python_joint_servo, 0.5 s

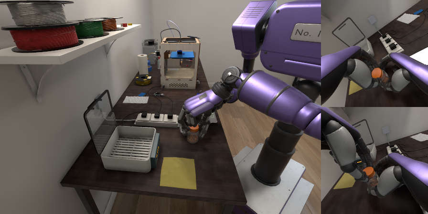R joints -33 8 -6 138 -23 -43 96, 539 -330 780, 69 44 -58, 54 -84 0, 58, tips 26 39 217, 42 123 219, 11 124 219, -17 75 98, -39 73 89. L joints 71 -7 -88 96 37 -77 63, 546 -323 852, -2 -3 -100, -77 64 0, 48, tips 26 -44 217, 42 -118 220, 11 -117 219, -17 -75 98, -38 -74 89. Torso joints 461. Camera 1119 126 1420, -51 -68 -53, -79 62 -3
right.servo_j([-0.571, 0.142, -0.099, 2.411, -0.397, -0.755, 1.676])
right.gripper.move(0.058)
right.move_thumb(0.026, 0.039, 0.217)
right.move_index(0.042, 0.123, 0.219)
right.move_middle(0.011, 0.124, 0.219)
right.move_ring(-0.017, 0.075, 0.098)
right.move_little(-0.039, 0.073, 0.089)
left.servo_j([1.239, -0.117, -1.535, 1.667, 0.637, -1.344, 1.105])
left.gripper.move(0.048)
left.move_thumb(0.026, -0.044, 0.217)
left.move_index(0.042, -0.118, 0.220)
left.move_middle(0.011, -0.117, 0.219)
left.move_ring(-0.017, -0.075, 0.098)
left.move_little(-0.038, -0.074, 0.089)
torso.move(0.461)

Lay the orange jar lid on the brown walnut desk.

right.servo_j([-0.564, 0.143, -0.143, 2.409, -0.504, -0.797, 1.771])
right.gripper.move(0.044)
right.move_thumb(0.029, 0.075, 0.208)
right.move_index(0.039, 0.104, 0.215)
right.move_middle(0.010, 0.105, 0.214)
right.move_ring(-0.018, 0.075, 0.097)
right.move_little(-0.038, 0.073, 0.090)
left.servo_j([1.213, -0.331, -1.554, 1.503, 0.525, -1.804, 1.691])
left.gripper.move(0.033)
left.move_thumb(0.031, -0.080, 0.207)
left.move_index(0.040, -0.099, 0.215)
left.move_middle(0.010, -0.102, 0.214)
